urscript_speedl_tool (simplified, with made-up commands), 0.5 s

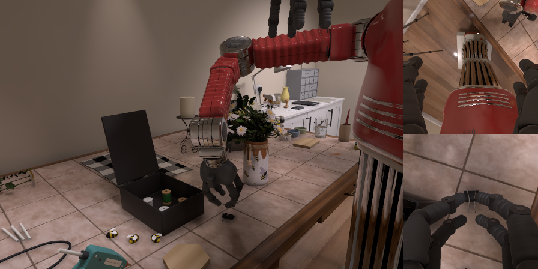R 56 371 694, 18 91 38, 90 0 -44, 12, tips 18 -14 146, 18 14 147, -18 14 147, -18 -14 147. L 156 -53 483, 0 100 0, 0 0 100, 126, tips 18 74 147, 18 -74 147, -18 -74 147, -18 74 147. Camera 448, -1 26 97, 100 2 0

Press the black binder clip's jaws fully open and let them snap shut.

right: speedl(in_tool([0.004, 0.000, 0.037, 0.00, 0.00, 0.00]), a=5)
right: rq_move(254)
right: set_thumb([0.000, 0.015, 0.000])
right: set_index([0.000, -0.016, 0.000])
right: set_middle([0.000, -0.016, 0.000])
right: set_ring([0.000, 0.016, 0.000])
left: speedl(in_tool([0.000, 0.000, 0.000, 0.00, 0.00, 0.00]), a=5)
left: rq_move(0)
left: set_thumb([0.000, 0.000, 0.000])
left: set_index([0.000, 0.000, 0.000])
left: set_middle([0.000, 0.000, 0.000])
left: set_ring([0.000, 0.000, 0.000])
